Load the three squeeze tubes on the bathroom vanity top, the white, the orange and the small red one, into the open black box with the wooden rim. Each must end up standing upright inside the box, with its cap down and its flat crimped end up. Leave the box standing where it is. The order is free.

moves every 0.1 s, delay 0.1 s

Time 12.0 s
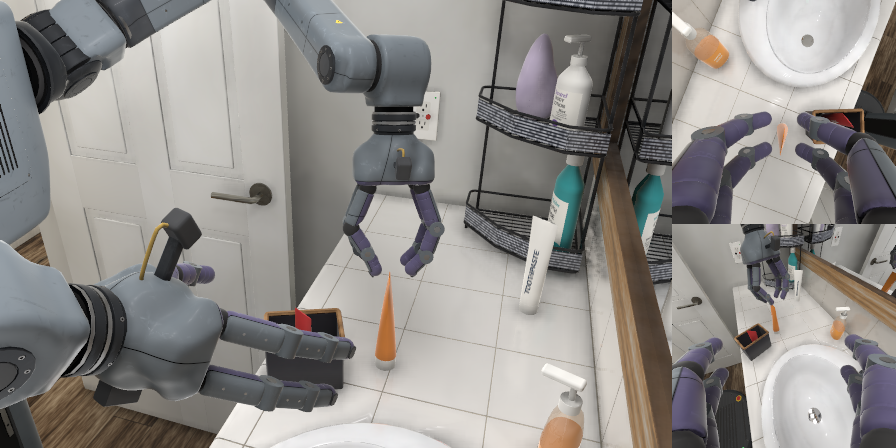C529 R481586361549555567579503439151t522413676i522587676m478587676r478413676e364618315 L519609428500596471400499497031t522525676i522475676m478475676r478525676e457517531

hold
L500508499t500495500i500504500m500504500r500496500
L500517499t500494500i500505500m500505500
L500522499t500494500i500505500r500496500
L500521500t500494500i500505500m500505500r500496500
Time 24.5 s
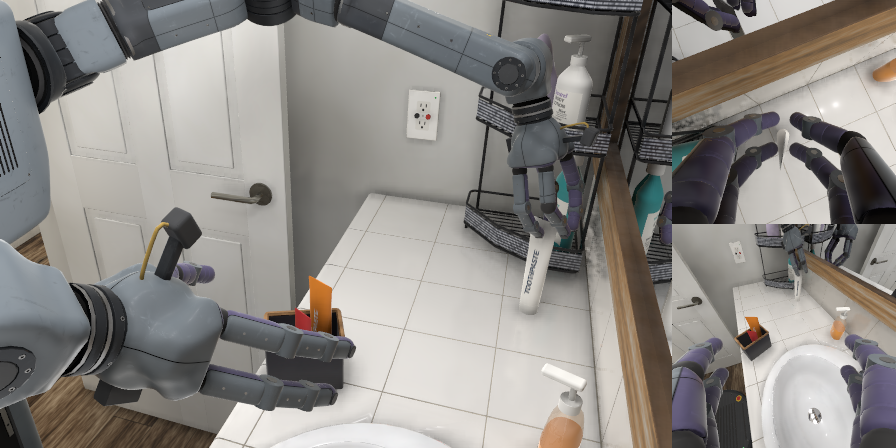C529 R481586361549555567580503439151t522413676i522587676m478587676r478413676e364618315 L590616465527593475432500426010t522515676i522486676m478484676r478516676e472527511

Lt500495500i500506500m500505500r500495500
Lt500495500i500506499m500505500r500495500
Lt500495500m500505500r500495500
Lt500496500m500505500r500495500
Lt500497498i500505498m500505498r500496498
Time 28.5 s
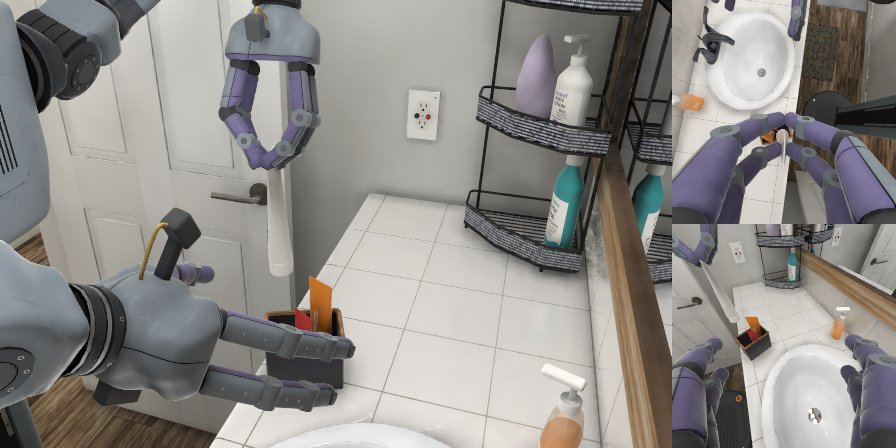C529 R481586361549555567580503439151t522413676i522587676m478587676r478413676e364618315 L479567424493593464402500520000t522508676i522492675m478491676r478510676e438511546

hold
hold
hold
hold
Lt500499498
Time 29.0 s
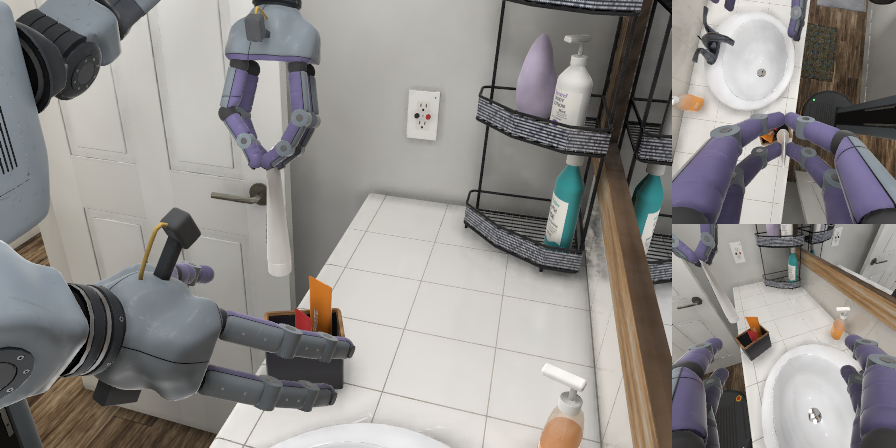C529 R481586361549555567580503439151t522413676i522587676m478587676r478413676e364618315 L479567424493593464402500520000t522508676i522492675m478491676r478510676e438511546

hold
hold
hold
Lt500498500
hold
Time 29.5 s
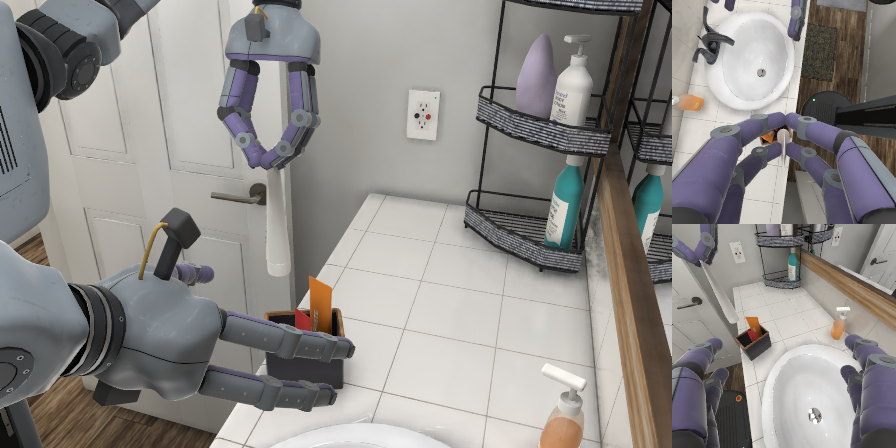C529 R481586361549555567580503439151t522413676i522587676m478587676r478413676e364618315 L479567424493593464402500520000t522509675i522493675m478491676r478510676e438511546

hold
hold
L500510500500501500500
L500521501
L500530501
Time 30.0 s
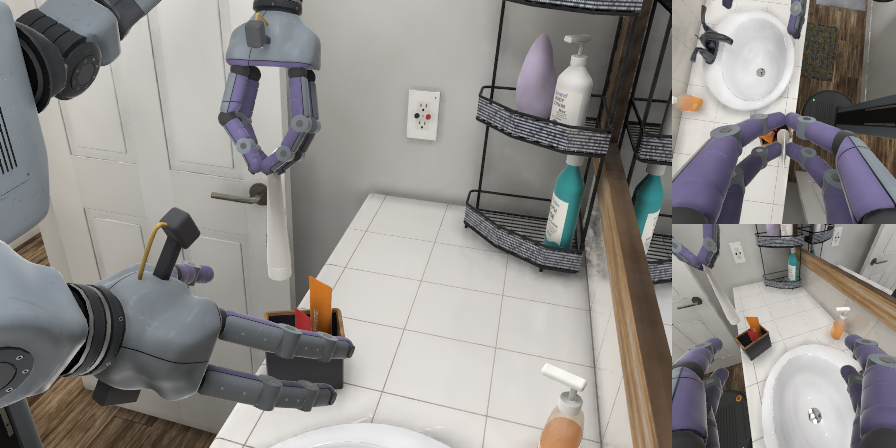C529 R481586361549555567580503439151t522413676i522587676m478587676r478413676e364618315 L478571424492593464402500521000t522509675i522493675m478491676r478510676e438511546

L500536500499501500500
L500539500
L500538501500500500500
L499538501e506511501
L500538500
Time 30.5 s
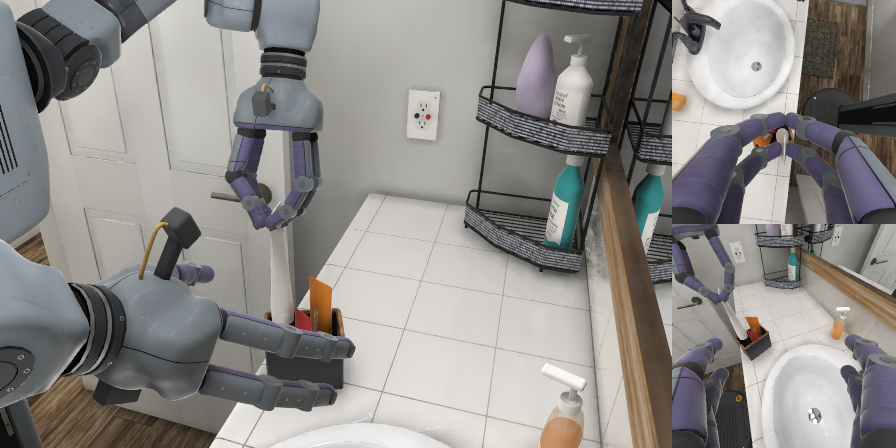C529 R481586361549555567580503439151t522413676i522587676m478587676r478413676e364618315 L479591424491593464402499522000t522509675i522493675m478491676r478510676e441515546

L500538500t500497499
L500537500
L499531501
L499524501t500498499
L500517500
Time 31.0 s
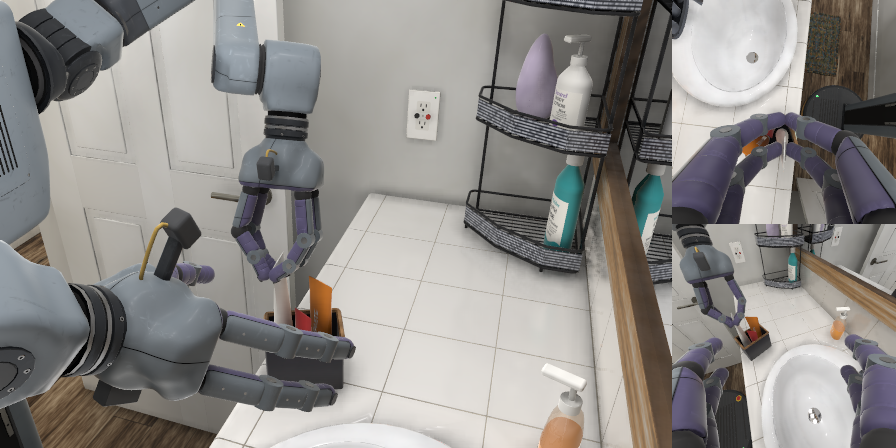C529 R481586361549555567580503439151t522413676i522587676m478587676r478413676e364618315 L479611424491593464402499522000t522509675i522493675m478491676r478510676e445519545

L500510500
L500505500
hold
hold
Lr500496498
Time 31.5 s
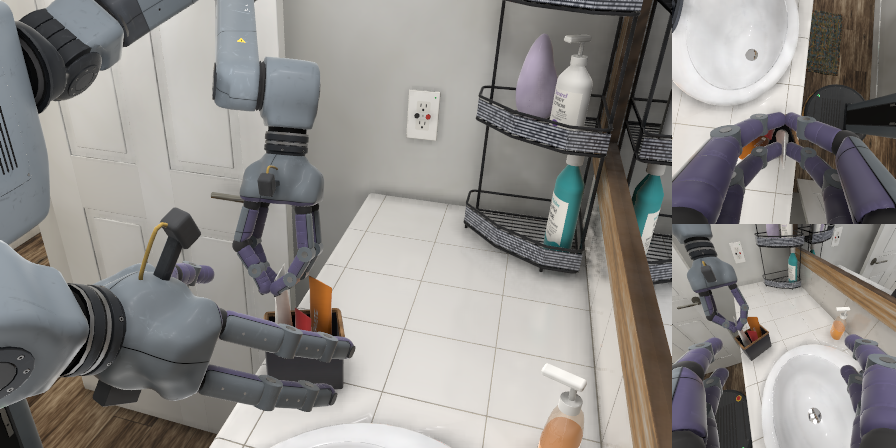C529 R481586361549555567580503439151t522413676i522587676m478587676r478413676e364618315 L479615424492593463402500522000t522509675i522493675m478491676r478510676e446519544

Lt500499499i500503499m500503498
Lt500503500i500498500m500500499r500500499
Lt500508501i500491501m500494500r500505500
Lt500509501i500489501m500492501r500507501
Lr500507501
Lr500504500
hold
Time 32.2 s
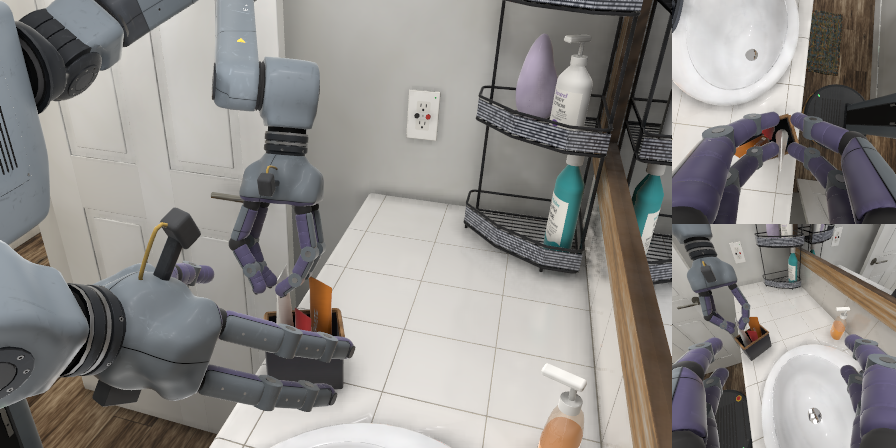C529 R481586361549555567580503439151t522413676i522587676m478587676r478413676e364618315 L479615424492593463402500522015t522518676i522483676m478484676r478516676e446519544

hold
Lt500499500i500501500
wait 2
L499488500t500506500i500493500m500493500r500507500
L500475501t500515500i500485500m500485500r500515500
L501464505
L504458511
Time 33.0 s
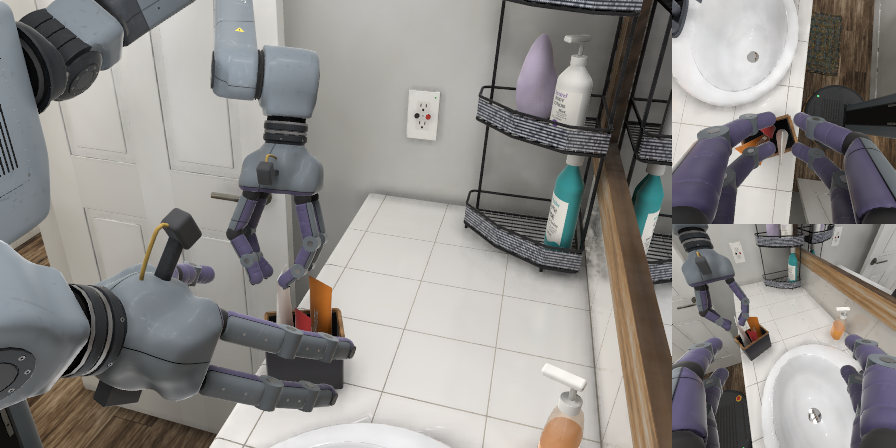C529 R481586361549555567580503439151t522413676i522587676m478587676r478413676e364618315 L479609424492593463402500522027t522524676i522477676m478477676r478523676e444519545

L510464524
L515474537e481532525
L518484545e479540526
L519491548
L519494547
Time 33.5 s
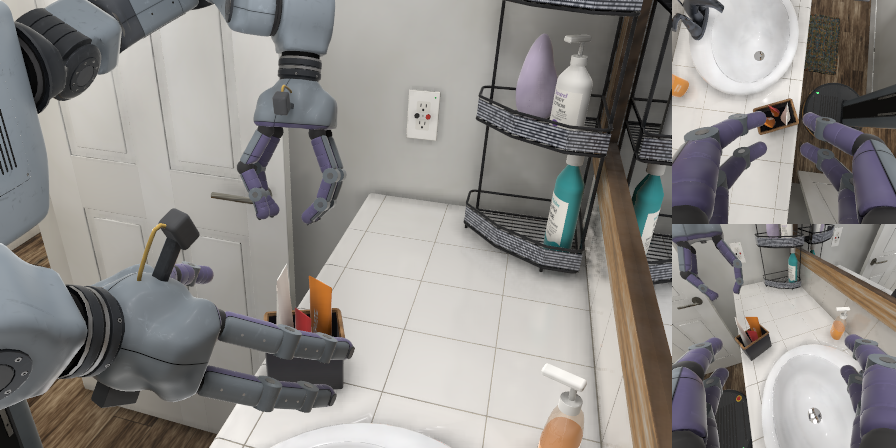C529 R481586361549555568580503440151t522413676i522587676m478587676r478413676e364618315 L485592439492592463402501522045t522533676i522468676m478468676r478532676e434531557

L518495543
L514496534
L510498524
L505499513
hold
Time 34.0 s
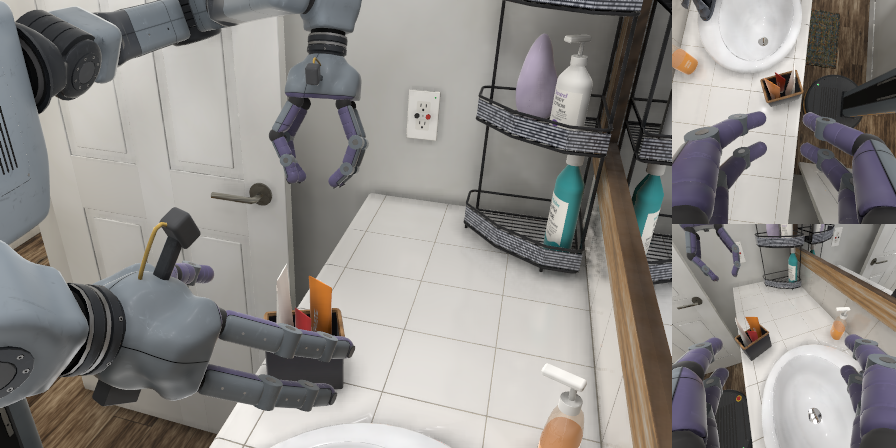C529 R481586361549555567580503439151t522413676i522587676m478587676r478413676e364618315 L493589460492592462402500522045t522533676i522468676m478468676r478532676e426549563

hold
L500501500
hold
hold
hold
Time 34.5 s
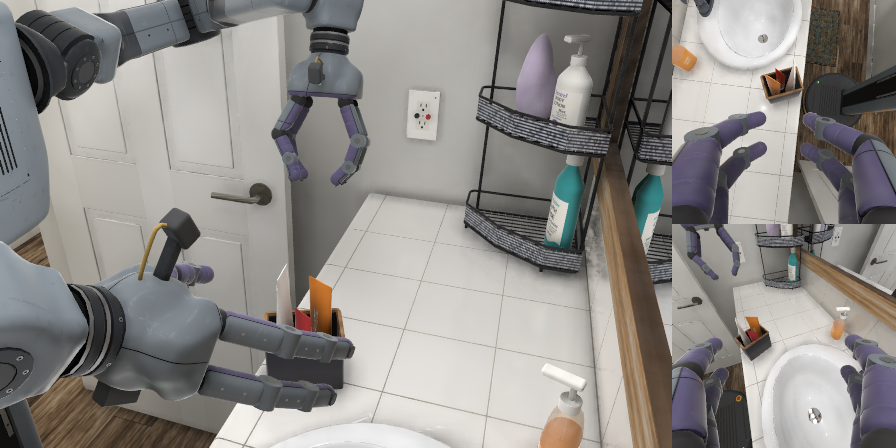C529 R481586361549555567580503439151t522413676i522587676m478587676r478413676e364618315 L493590461492593463402500522045t522533676i522468676m478468676r478532676e426549563

hold
hold
hold
hold
hold
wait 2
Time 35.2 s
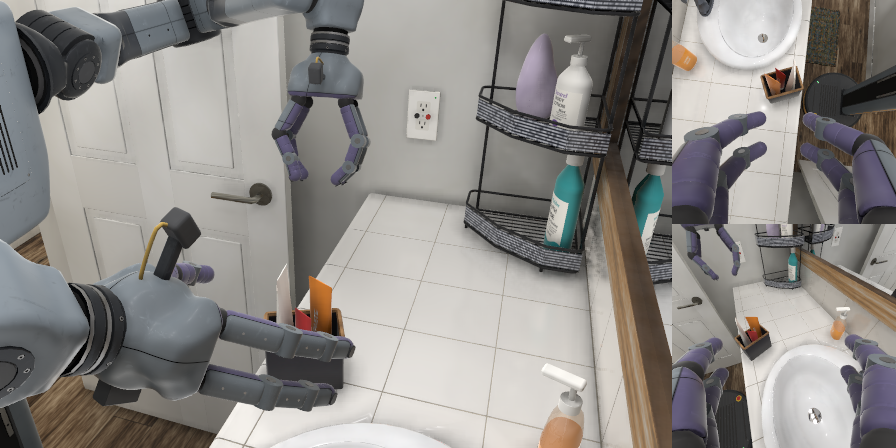C529 R481586361549555567580503439151t522413676i522587676m478587676r478413676e364618315 L493590461492593464402500522045t522533676i522468676m478468676r478532676e426549563

hold
hold
hold
hold
hold
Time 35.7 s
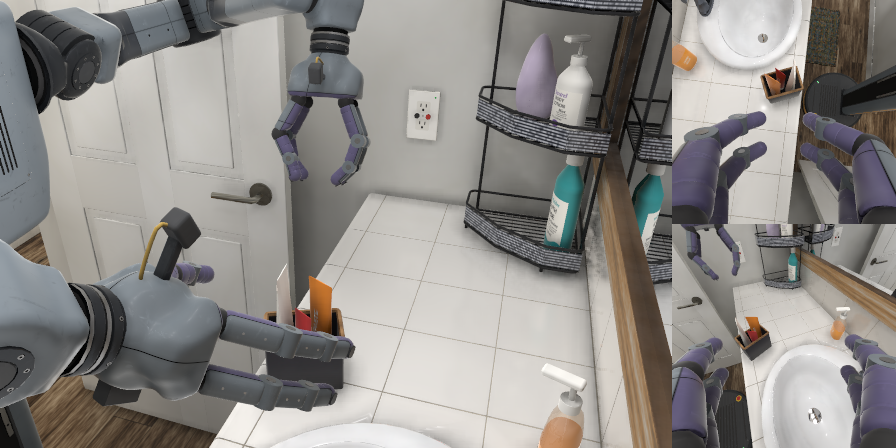C529 R481586361549555567580503439151t522413676i522587676m478587676r478413676e364618315 L493590461492593464402500522045t522533676i522468676m478468676r478532676e426549563

done
